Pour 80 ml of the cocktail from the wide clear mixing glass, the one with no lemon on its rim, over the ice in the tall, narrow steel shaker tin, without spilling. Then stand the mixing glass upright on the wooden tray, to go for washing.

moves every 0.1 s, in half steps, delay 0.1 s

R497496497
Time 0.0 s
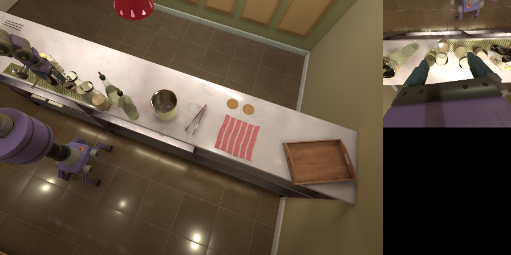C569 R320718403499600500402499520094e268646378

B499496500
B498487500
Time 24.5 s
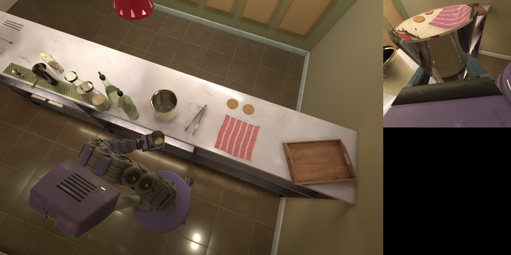C569 R472783331593529523524500403081e402710297

B488430500
B488431500
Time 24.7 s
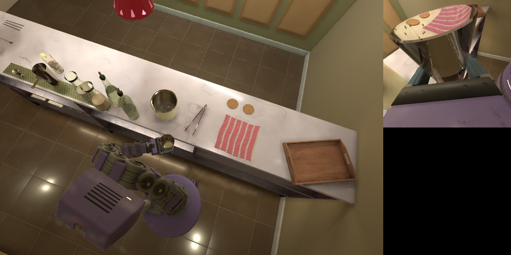C569 R483783327593529523524500403081e410710294

B489433500
B489434500
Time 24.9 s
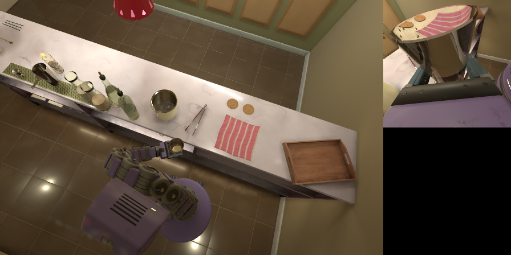C569 R501783319593529523524500403081e431710286

B489435499
B489437499
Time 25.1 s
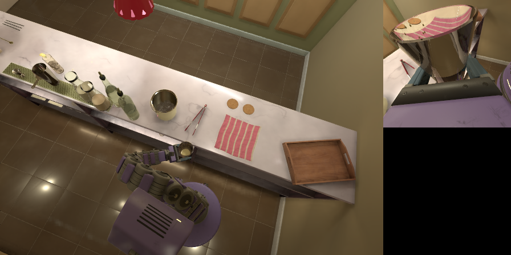C569 R511783315593529523524500403081e438710283

B490439500
B490442500
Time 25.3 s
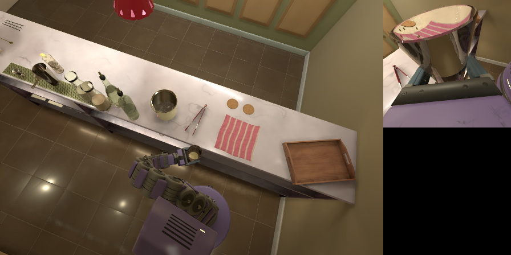C569 R524783310593529523524500403081e451710277

B490444500
B491446500
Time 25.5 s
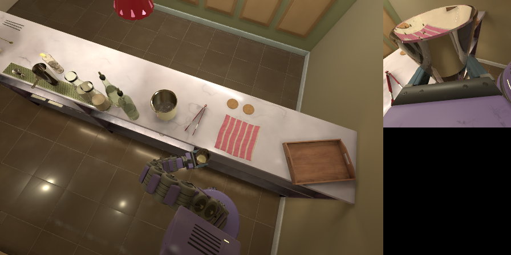C569 R539783304593529523524500403081e469710270

B492448499
B492450499
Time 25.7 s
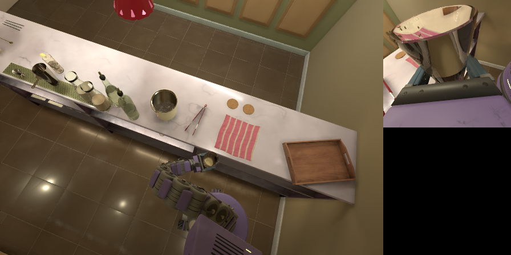C569 R550783299593529523524500403081e480710266

B492453500
B492456500
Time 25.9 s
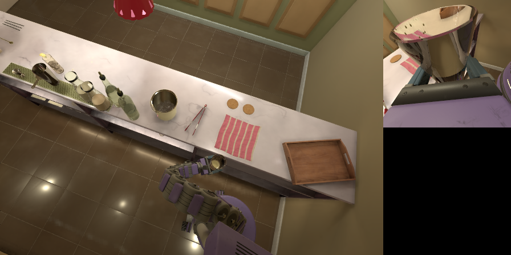C569 R561784295593529523524500403081e490710262

B493459500
B494462500
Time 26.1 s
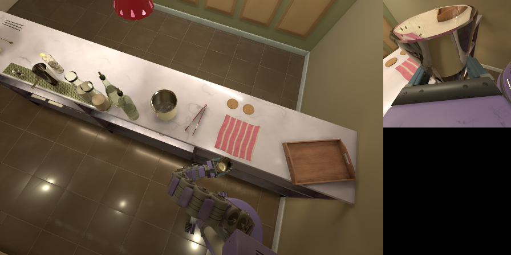C569 R570783291593529523524500403081e498710258

B494465500
B494468500
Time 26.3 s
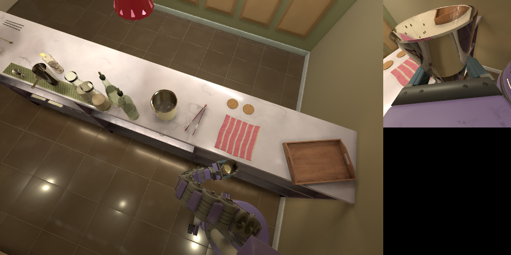C569 R577783288593529523524500403081e506710255

B495471500
B496474500
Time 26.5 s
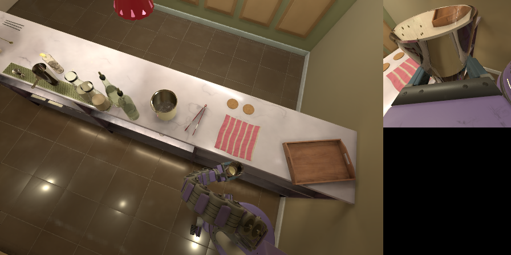C569 R582783286593529523524500403081e509710254

B496477499
B497480499
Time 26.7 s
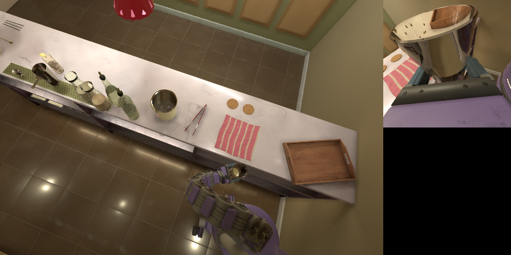C569 R589783284593529523524500403081e517710251

B497484500
B498487500
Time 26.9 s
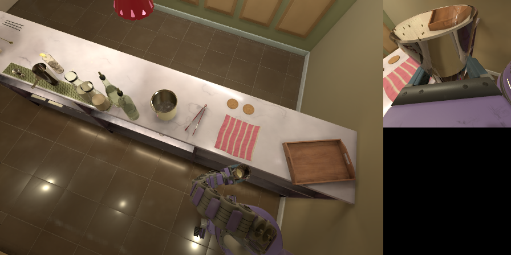C569 R593783282593529523524500403081e520710250

B498490500
B499494500
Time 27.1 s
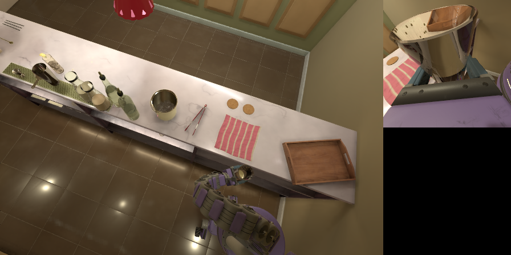C569 R595783281593529523524500403081e522710249

hold
hold
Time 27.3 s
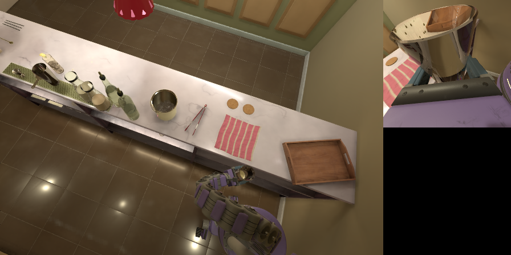C569 R597783280593529523524500403081e523710248

hold
hold
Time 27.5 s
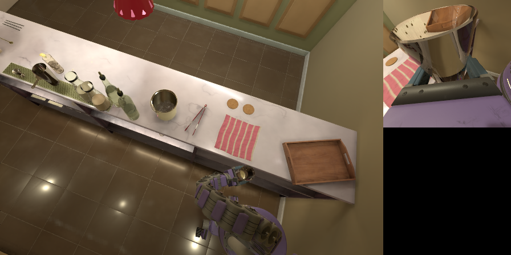C569 R596784281593529523524500403081e523710249

hold
hold
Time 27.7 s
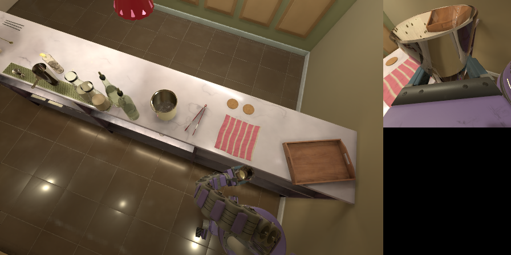C569 R596783281593529523524500403081e523710248

R516496498
R532496502500502500500
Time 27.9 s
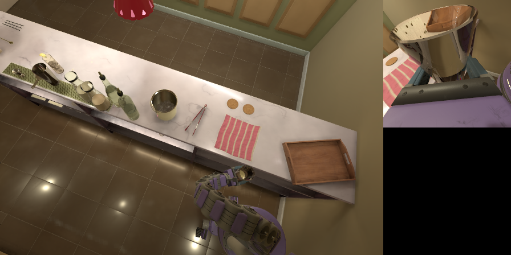C569 R597783281593529523524500403081e524710249

R555496507500504500500
R577496510500504500500
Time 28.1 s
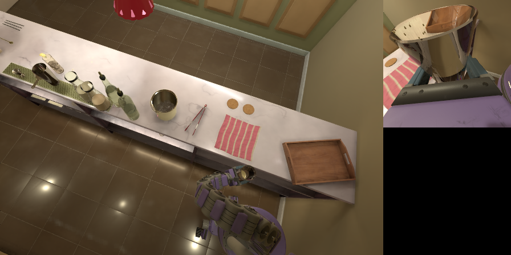C569 R601784281593529522523500403081e526711251

R596494511500506500500
R604492513500506500500
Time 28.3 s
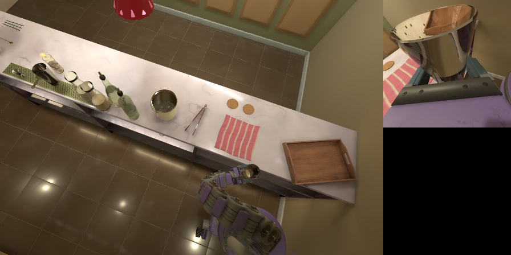C569 R610784283594529520521500402081e531712255

R605492515502506500500
R602494514502506500500
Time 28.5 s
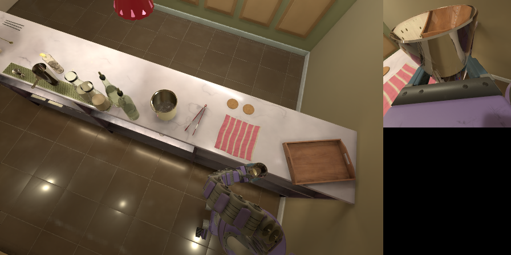C569 R619783285594529518519500402081e535713257

R604494513500506500500
R606494513500506500500
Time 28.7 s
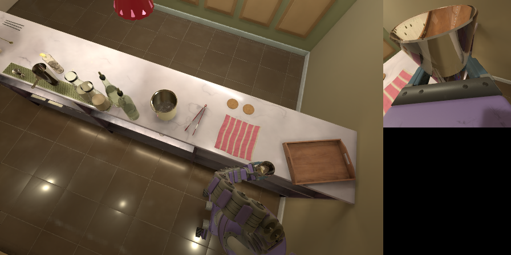C569 R630783287594529516516501401081e541715262

R606494513500506498500
R606494513500508498500
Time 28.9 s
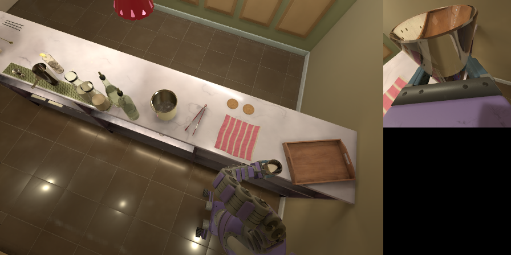C569 R644783289595529512513500401081e552719270

R606494513500508500500
R606494513500506500500
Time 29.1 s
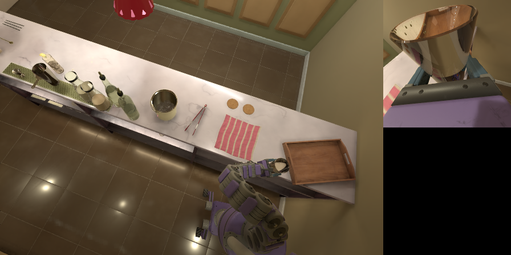C569 R653783291595529510510500401081e556719272

R604494513500506500500
R605496515502506500500
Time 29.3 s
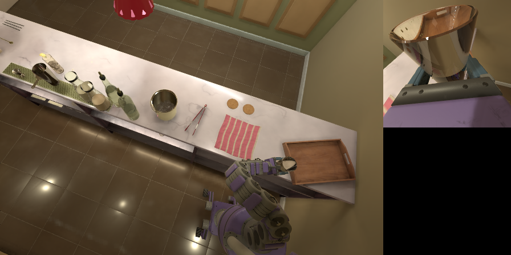C569 R668783293595529506506500400081e571720280

R605496515502506500500
R604496513500506498500
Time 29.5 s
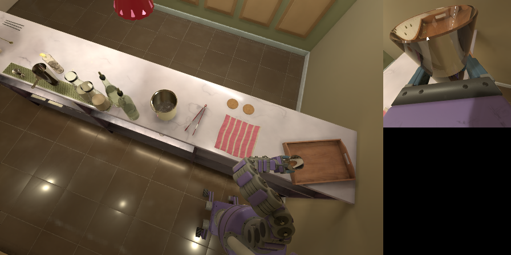C569 R679783295595530503503500400081e582721284

R604498513500506498500
R606500513502508500500
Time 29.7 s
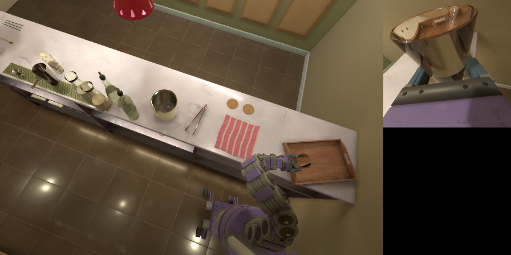C569 R687783297596529501501500400081e588721285

R605502515502508500500
R604502513500508500500
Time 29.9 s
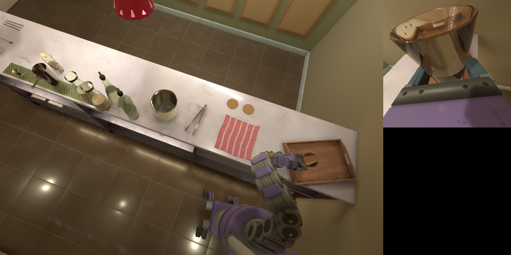C569 R702784299595530496496500400081e608720290

R602502514502508500500
R604506513502508500500
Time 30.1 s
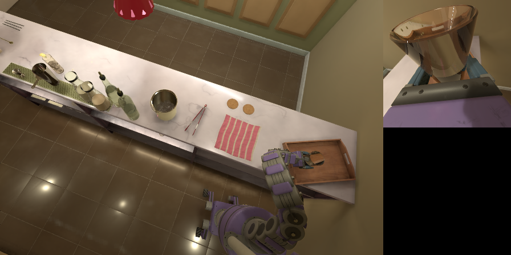C569 R713785301595530493493500400081e621720292

R604510511500510498500
R602512514501510498500
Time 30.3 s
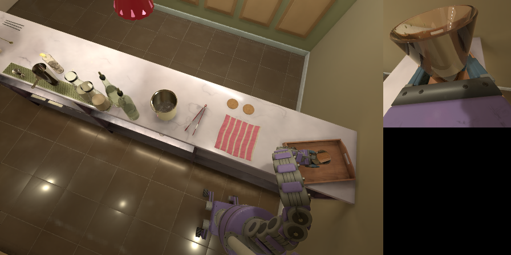C569 R724787303595530489489500401081e635721292

R600518514501512498500
R596524513502512500500
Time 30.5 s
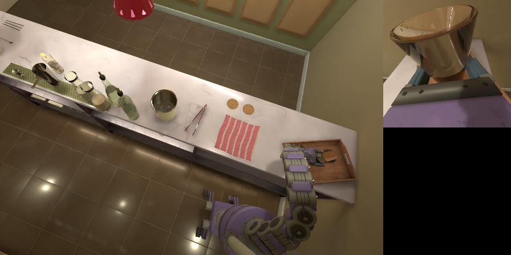C569 R736789305594530485484500401081e649725292

R589536509502514500500
R580544507501514498500
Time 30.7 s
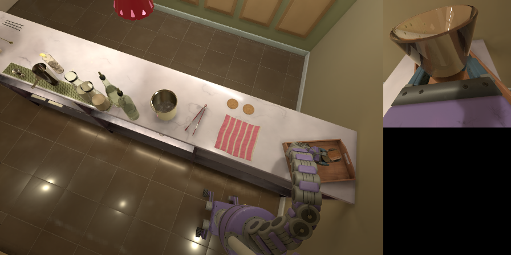C569 R746793306593530480479500402081e660732292

R561554505500508498500
R542560502
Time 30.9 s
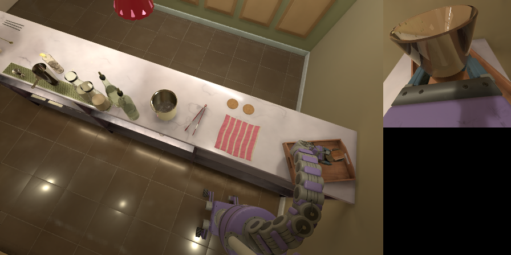C569 R753798308592530476474500403081e665736292

R519548501
R504530499
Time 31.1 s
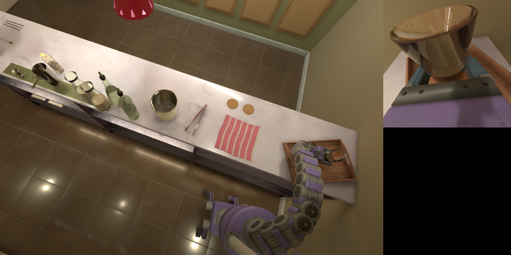C569 R759805308592530474473500404081e671745292

R498510499
hold
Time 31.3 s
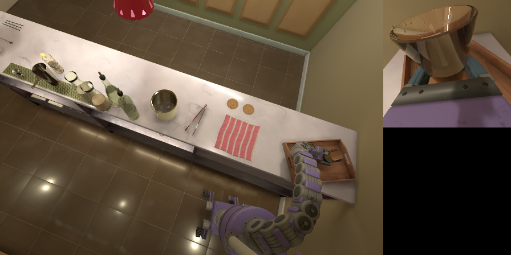C569 R760810308592529475474500404081e672750291

hold
hold
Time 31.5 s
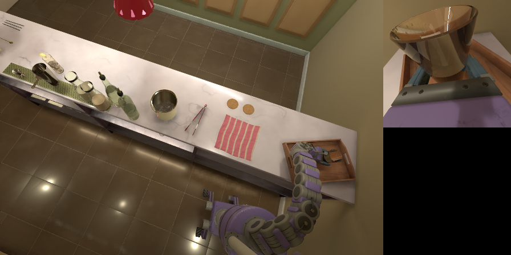C569 R760810308592529475474500403081e672750291

hold
R494494500
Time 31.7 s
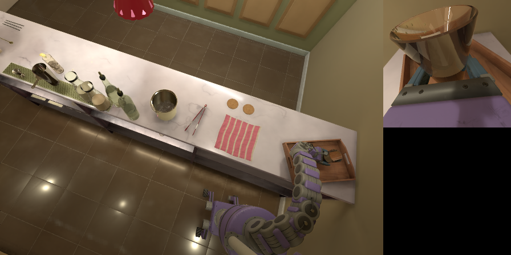C569 R760810308592529475474500403081e672750291

R492494500
R492494500
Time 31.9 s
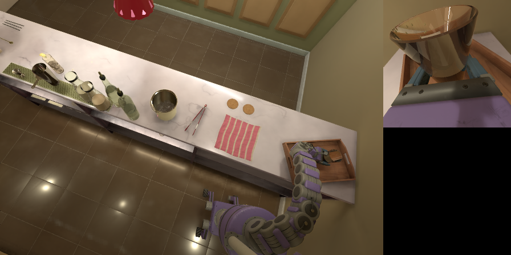C569 R759810308592529475474500403081e672750291

hold
hold
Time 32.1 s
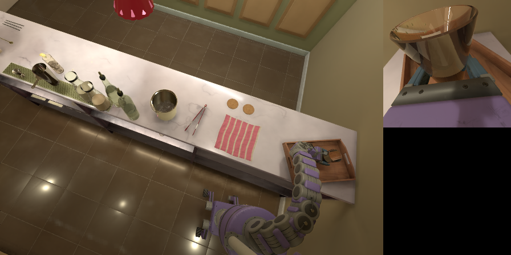C569 R759810309592529475474500403081e671750291

R498494499
hold
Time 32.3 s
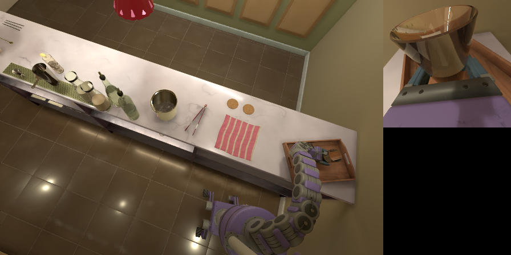C569 R759810308592529475474500403081e672750291

R498498499
R495504497
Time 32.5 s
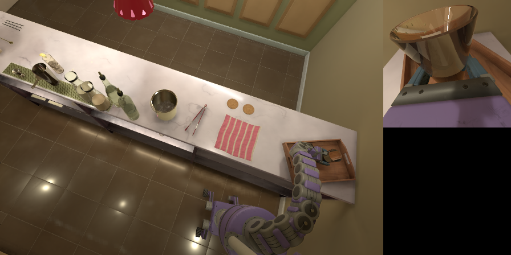C569 R759810309592529475474500403081e672751291

R495506497
R498506499
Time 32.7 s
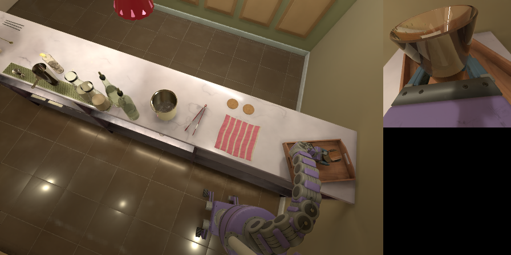C569 R759811309592529475474500403081e672752291

R498506499
R496506499
